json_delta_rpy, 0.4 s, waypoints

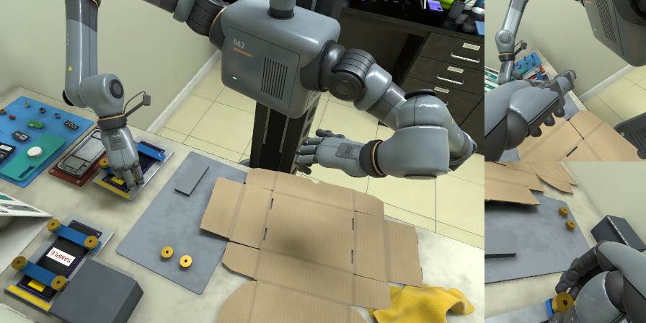R 504 -119 872, -1 0 -100, 59 81 -1, 24, tips 16 27 124, 25 66 125, 6 68 125, -14 42 57. L 296 287 1003, -20 -11 -97, -12 99 -9, 0, tips 67 -95 79, 27 -81 105, 6 -85 111, -16 -79 106. Camera 755 350 1516, -55 -33 -77, -57 82 5

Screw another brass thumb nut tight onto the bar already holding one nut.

{"right": {"position": {"x": -0.8, "y": 0.5, "z": 1.2}, "rotation": {"roll": 0.0, "pitch": -0.1, "yaw": 7.6}, "grip": 0.31, "thumb": {"thumb_x": 0.9, "thumb_y": -2.9, "thumb_z": 0.0}, "index": {"index_x": 0.4, "index_y": 3.8, "index_z": -1.1}, "middle": {"middle_x": 0.0, "middle_y": 1.4, "middle_z": 0.0}, "ring": {"ring_x": 0.2, "ring_y": -2.0, "ring_z": 8.9}}, "left": {"thumb": {"thumb_x": -0.5, "thumb_y": -0.3, "thumb_z": -0.1}, "index": {"index_x": 0.4, "index_y": 0.5, "index_z": 0.4}, "middle": {"middle_x": 0.0, "middle_y": -0.1, "middle_z": 0.0}, "ring": {"ring_x": 0.0, "ring_y": -0.1, "ring_z": -0.7}}}
